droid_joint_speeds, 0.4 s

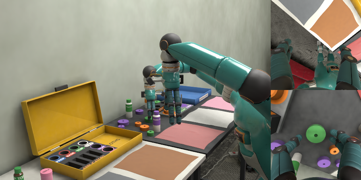R joints 128 100 -91 102 -75 88 119, 494 -404 36, 0 0 -100, 0 100 0, 76, tips 0 -47 146, 12 46 147, -12 46 147. L joints 159 72 -93 86 -58 107 -40, 502 208 247, 0 0 -100, 0 -100 0, 126, tips 0 75 145, 12 -74 147, -12 -74 147. Torso joints 306. Base. Camera 708 1255 597, -8 -97 -24, -100 9 -3

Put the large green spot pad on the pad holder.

[0.19, -0.01, -0.32, 0.03, -0.01, -0.14, 0.00, 0.39, 0.000, 0.000, 0.000, 0.000, 0.000, 0.000, 0.000, 0.000, 0.000, 0.01, 0.00, 0.00, -0.01, 0.00, 0.01, 0.00, 0.00, 0.000, 0.000, 0.000, 0.000, 0.000, 0.000, 0.000, 0.000, 0.000, -0.003, 0.000, 0.000, 0.000]
